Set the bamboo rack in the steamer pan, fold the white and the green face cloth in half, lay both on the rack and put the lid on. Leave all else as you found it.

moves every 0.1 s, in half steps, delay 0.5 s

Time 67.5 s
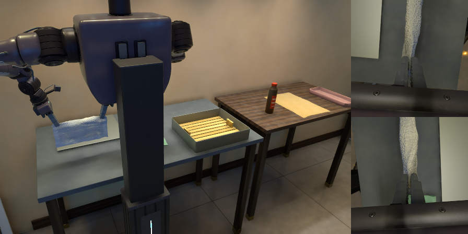C526 R413643546470594485456500590004e504570584 L369643525531594515544500410004e333548448

B501438500
B501437500
B500437500
B500438500
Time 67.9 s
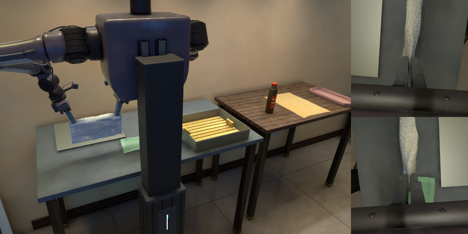C526 R432643555469594484456500590004e520570592 L387643534530594515544500410004e348549456

B501441500
R501498498 B501446500
B500452500
B500459500
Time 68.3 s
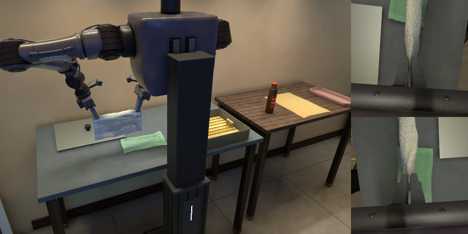C526 R456643568469594485456500590004e543570604 L411643546530594515544500410004e373548467

B500468500
B500478500
B500488500
hold
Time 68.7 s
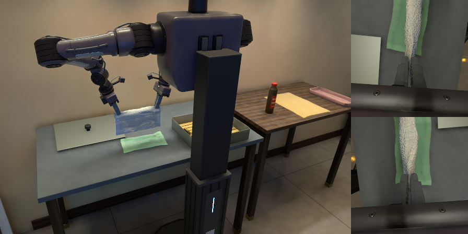C526 R479643579469594484456500590004e566570615 L435643558530594515544500410004e397548479

hold
hold
hold
hold
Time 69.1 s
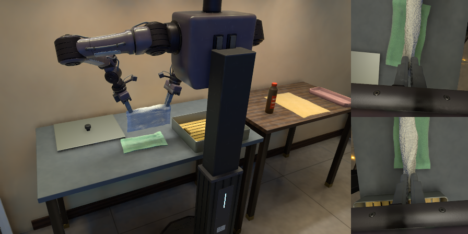C526 R492643585469594484456500590004e581570622 L447643564530594515544500410004e411548486

hold
hold
hold
hold
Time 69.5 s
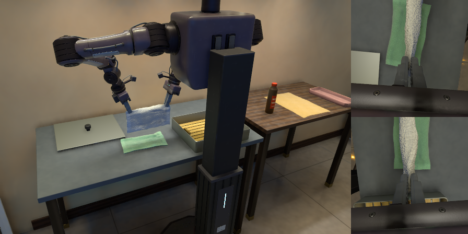C526 R490643584469594485456500590004e580570622 L445643563531594515544500410004e411548486

hold
hold
hold
hold
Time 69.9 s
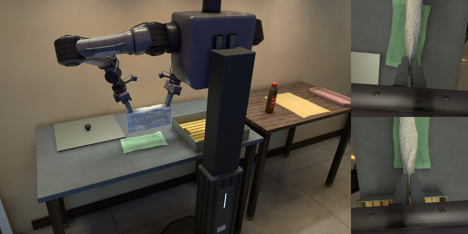C526 R491643585469594484456500590004e581570622 L446643564530594515544500410004e411548486

R523498506 L523498506
R543498512 L543498512
R569500522 L568498521
R591500529 L589498528
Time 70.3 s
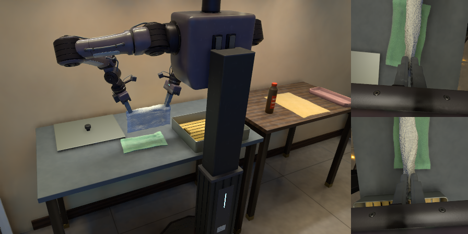C526 R491643585469594485456500590004e581570622 L446643563530594515544500410004e411548486

R603498533 L602498531
R606498532 L604498531
R604500531 L603498530
R602500531e600460465 L603498530e516538592
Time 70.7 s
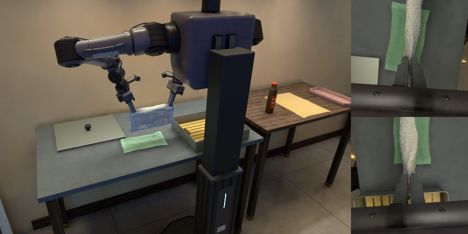C526 R499643587469594485456500590004e590569623 L454643566530594515544500410004e410551490

R602500531 L602500531e523536599
R602500531 L599500532
R603500533 L600498530
R603498533 L601498529
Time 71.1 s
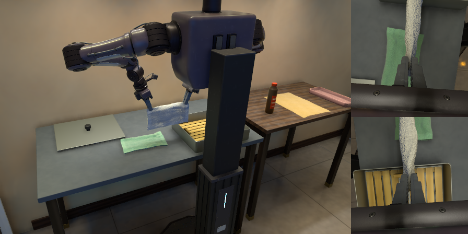C526 R522643595469594485456500590004e615564618 L477643573530594515544500410004e411560506

R603500530501502498500 L601498529
R602500531 L600498530
R599500532 L597500528501502498500e571516581
R593500530 L590500527
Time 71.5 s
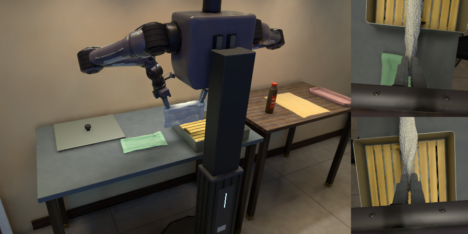C526 R544643603469594485456500590004e636554606 L499643581530594515544500410004e418569528

R570498520 L569498519
R546498514 L544498513
R523498506 L518498505502500501500
L503498499
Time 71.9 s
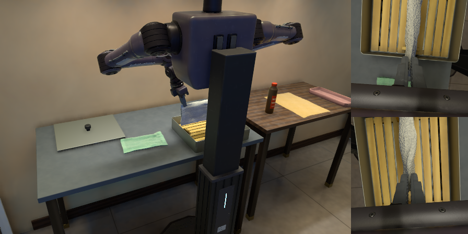C526 R564643609469594485456500590004e646546596 L519643587530594515544500410004e429574543

hold
hold
hold
hold
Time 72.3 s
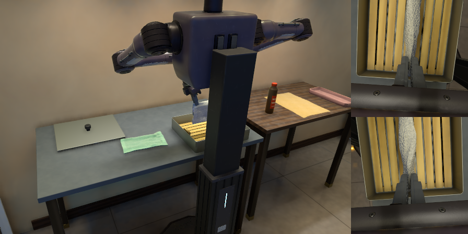C526 R579643614469594485456500590004e652540587 L533643592531594515544500410004e442576555

hold
hold
hold
hold
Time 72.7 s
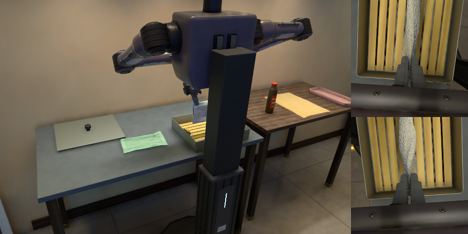C526 R578643614469594485456500590004e652540587 L533643592531594515544500410004e443576556

hold
hold
R499516497 L499516494
R501536496 L499536494
R502558494 L499560494
